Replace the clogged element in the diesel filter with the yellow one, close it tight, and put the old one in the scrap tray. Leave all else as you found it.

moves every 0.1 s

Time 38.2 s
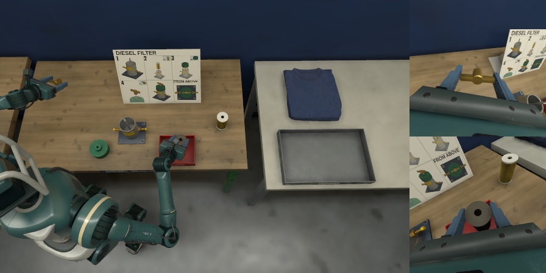C568 R470822375530558576593500463055e459821266 L334782429533557575591500460068e244760368

R500516499
R499510500500500500530
R499506500
R500503500
hold
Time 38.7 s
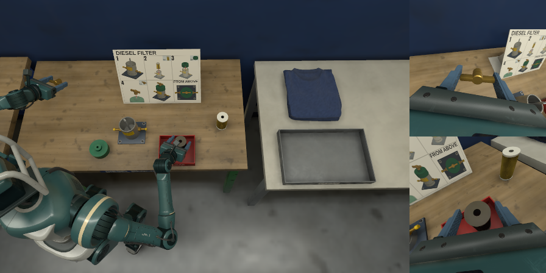C568 R470826375530558576593500463075e457823264 L334782429533557575591500460068e244760368

hold
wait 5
R501501500
hold
hold
hold
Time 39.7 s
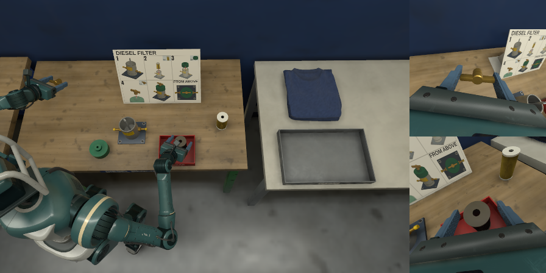C568 R471826375530558576593500463085e457823264 L334782429533557575591500460068e244760368

R500489499
R501478500
R506471503
R513472506500501499500
R527481511501503499500
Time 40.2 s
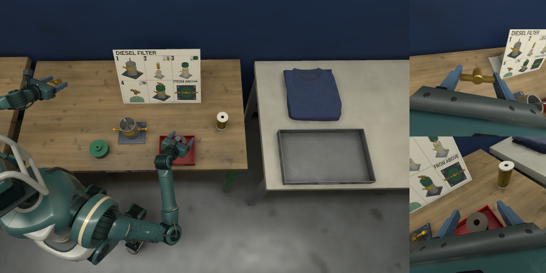C568 R473816376531557576593500463085e461820268 L334782429533557575591500460068e244760368

R539491516502504499500
R548499519502505499500
R551503520502505499500
R551504521502505499500
R550504520502505499500
